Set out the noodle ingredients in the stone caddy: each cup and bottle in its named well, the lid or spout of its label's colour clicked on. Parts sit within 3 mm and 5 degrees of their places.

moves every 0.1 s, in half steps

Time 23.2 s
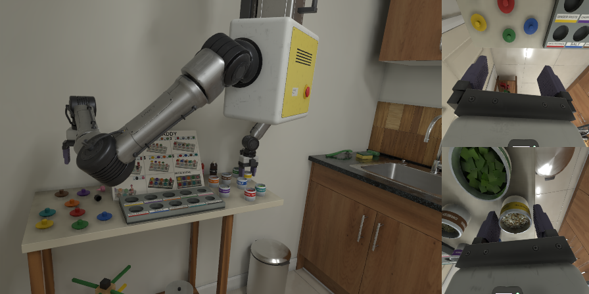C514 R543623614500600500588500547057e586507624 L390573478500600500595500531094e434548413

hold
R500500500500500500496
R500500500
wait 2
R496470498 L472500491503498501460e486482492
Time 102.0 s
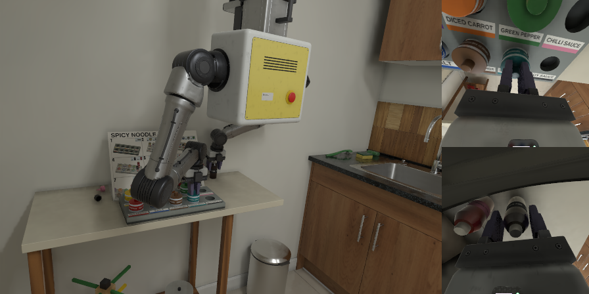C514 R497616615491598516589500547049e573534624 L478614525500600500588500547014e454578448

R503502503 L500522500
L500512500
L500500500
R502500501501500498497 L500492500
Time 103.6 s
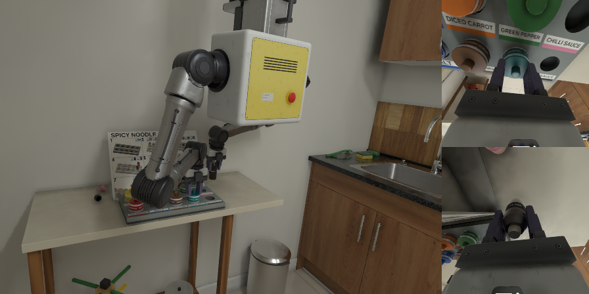C514 R497606583492598516589500546039e566539622 L478614525500600500588500547036e454579448

R497500384e454548465 L488474498500508500500
R497500384e448550460 L471452497502518501506
R495500385e445550453 L443450497503536500500
R496500388500498500500e445550447 L421466495503554500500
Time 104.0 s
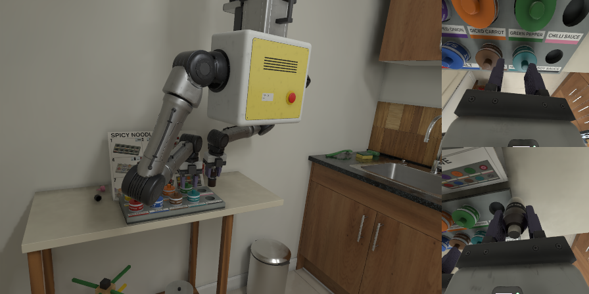C514 R496606559492598516589499546039e556549614 L471606525500600501595500530042e447577449

R497500387e444550439 L409482495504564501500
R496500388e445550435 L407492494504568501500
R498500401e452542438 L407498494504568501500
R498500423e464532450 L407500494506566499500
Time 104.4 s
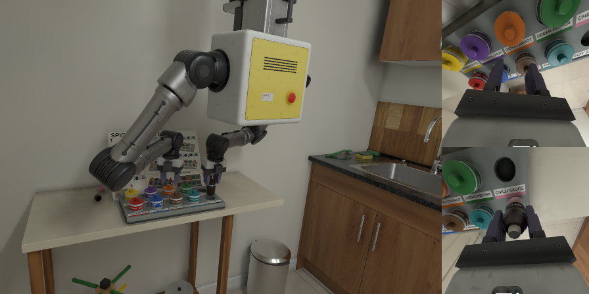C514 R496606538492598516588500547039e545559601 L452604523500600504598500482042e426565446

R500500459e480516471 L407500494504566498500
R501500486 L407500494504566498500
L409500495504566498500
L409502495504566498500
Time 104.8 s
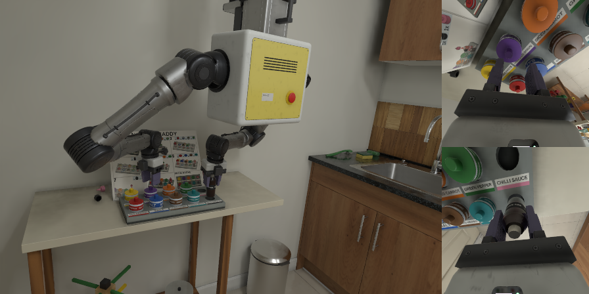C514 R496606534492598516588500547039e542561597 L433605522504600506580500440042e412550441

L408500492504568498500
L408500492503568497500
L408500492503568497500
L407500494503568497500
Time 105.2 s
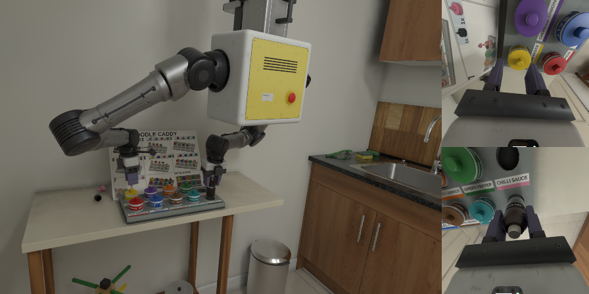C514 R496606534492598516588500547039e542561597 L416605520509600505548500412042e403539439

L407500491503566497500
L408500492501566496500
L409500495500568497500
L408500499500568497500
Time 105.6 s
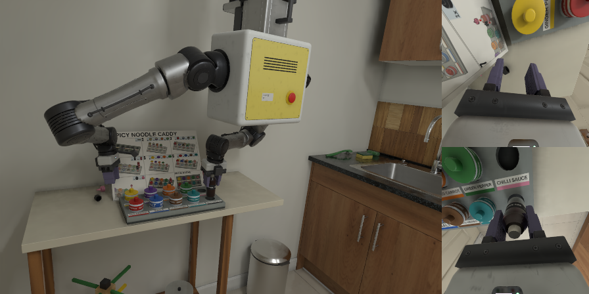C514 R496606534492598516588500547039e542561597 L397605519513599501503500400042e399533441

L410500506500568497500
L415504516500568497500
L438526529500568497500
L463548537498566496500
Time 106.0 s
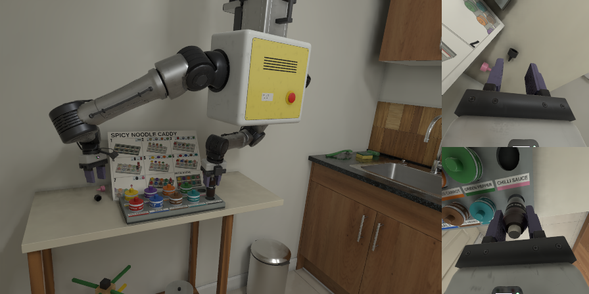C514 R496606534492598516588500547039e542561597 L380606522514599494457501410042e397534451

L486566527497554497500
L494566513498540499500
L499544502499522502500
hold
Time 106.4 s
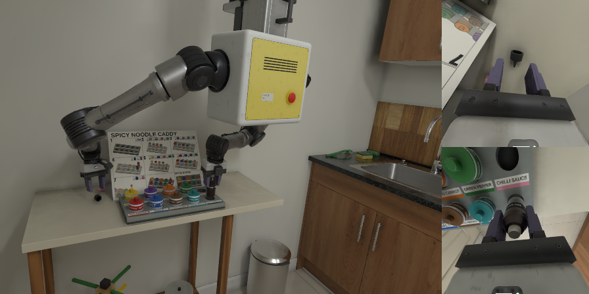C514 R496606535492598516588500547039e542561597 L378618525513598488432500426042e399540461

L500502500
hold
R500502500
R498510499 L501506498
R497522500 L501514498
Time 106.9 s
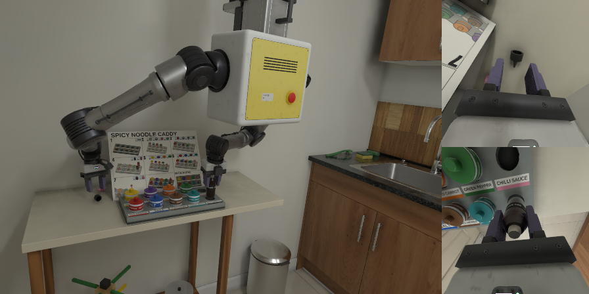C514 R496607535492598516588500547039e542561597 L378619525513598488432500427042e399540461

R498530499 L501524498
R500532500 L501530498
R502526501 L500532500
R500516500499500502513 L500530500
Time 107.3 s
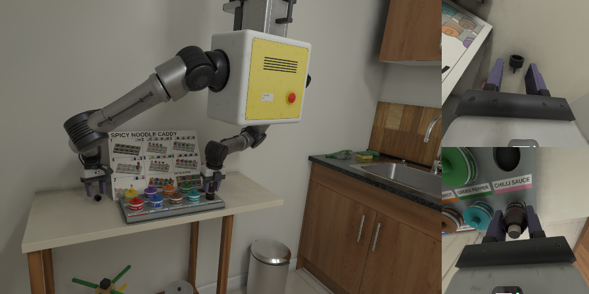C514 R496613534492598516588500547039e544563596 L378624525513598488432500427042e400543463

R500508500 L500524500
R500502500500500500500 L500514500
L498506499
hold
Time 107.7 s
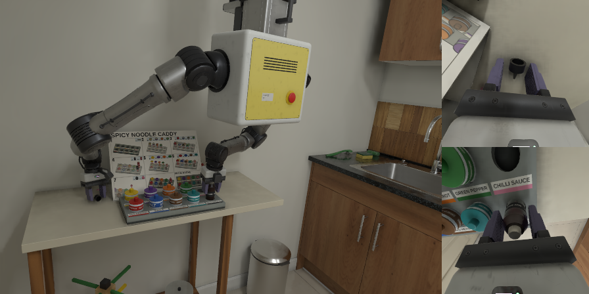C514 R496614535492598515588500547047e544563595 L378628525513598488432500427042e401544464

L500500500
L500500500500500500473
hold
hold
hold
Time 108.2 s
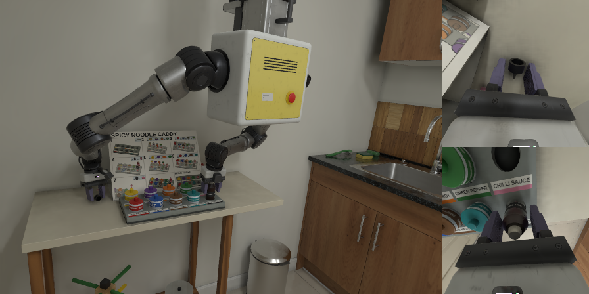C514 R496614534492598515588500547052e544563595 L378628525513598488432500427032e401544464

hold
hold
hold
hold
R499468504502498501504e490488512 L500466500503502503500
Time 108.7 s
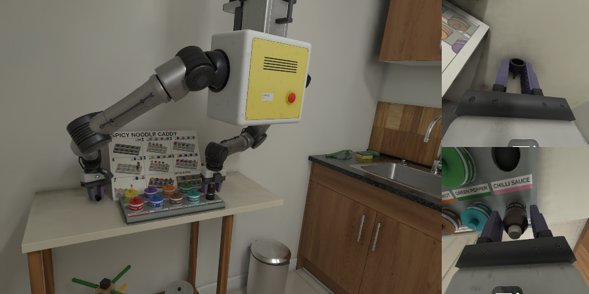C514 R496614534492598515588500547052e544563595 L378628525513598488432500427025e401544464

R500432510503494503500e484476523 L500432500508502506500
R500408528505484504500e484460539 L496402499516504515500
R503406547507476504500e491446555 L499394494522506521500
R509420574509472505500e510432573 L516406480525508523500
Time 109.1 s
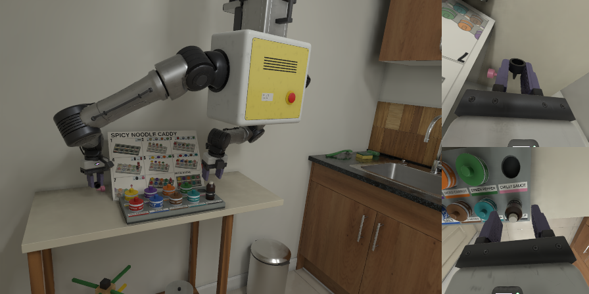C514 R496601538489598517584501554056e542555603 L377613525505600495430500428025e397535452

R511442594511472506500e535424583 L537426468525508526500
R513470611509472508500e561420583 L570460474527508524500
R513486617509472508500 L598486490527508524500
R509496618509472508500 L614500505528508523500
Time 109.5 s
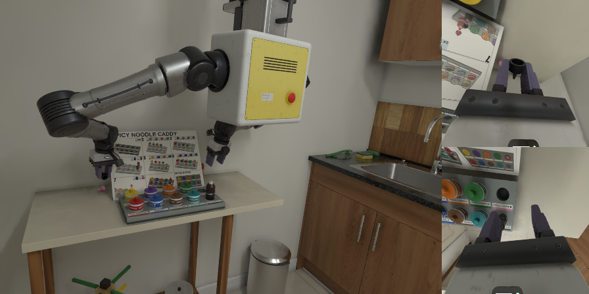C514 R498590561479596520570500571056e553539620 L390600520485597516426500433025e398526436

R503498616508472509500 L615500514528508523500
R493500616508472509500e578426543 L613498517528508523500
R483500615508472509500e565428535 L611498518528508523500
R469498614505472509500e548438524 L613498520531510522500
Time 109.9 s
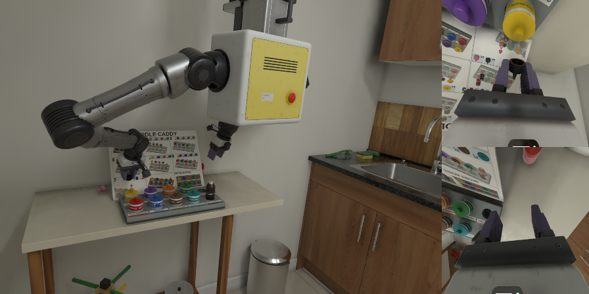C514 R496590585469593520554500584056e568524629 L414600523471588536422500437025e403533433

R457502607505472509500e532450518 L613498517531508522500
R446514601504472511500e510466510 L613496517531508522500
R441530588504472511500e491482505 L611494518531508522500
R447544562504478508500e477502499 L613494520531508522500
